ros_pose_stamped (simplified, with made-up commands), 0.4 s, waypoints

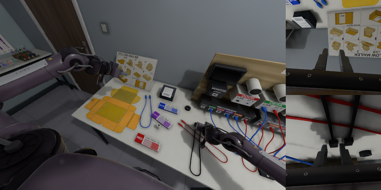R 573 -219 24, 67 -6 -74, 9 100 0, 28. L 554 353 313, 76 -21 -62, 26 97 0, 25. Base. Head 24 46. Camera 128 34 659, 63 28 -72, 41 -91 0
right_pose: {position: {x: 0.5734, y: -0.2186, z: 0.0244}, orientation: {x: 0.041, y: 0.933, z: -0.015, w: 0.358}}
right_gripper: {position: 0.0277}
left_pose: {position: {x: 0.5536, y: 0.3531, z: 0.3132}, orientation: {x: 0.117, y: 0.892, z: -0.058, w: 0.433}}
left_gripper: {position: 0.0249}
base: {forward: 0.0000, left: 0.0000, turn_left: 0.000}
head: {pan: 0.417, tilt: 0.804}

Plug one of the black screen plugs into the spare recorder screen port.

right_pose: {position: {x: 0.5738, y: -0.2189, z: 0.0177}, orientation: {x: 0.040, y: 0.932, z: -0.013, w: 0.359}}
right_gripper: {position: 0.0000}
left_pose: {position: {x: 0.5544, y: 0.3524, z: 0.3129}, orientation: {x: 0.118, y: 0.892, z: -0.056, w: 0.432}}
base: {forward: -0.0001, left: 0.0000, turn_left: 0.000}
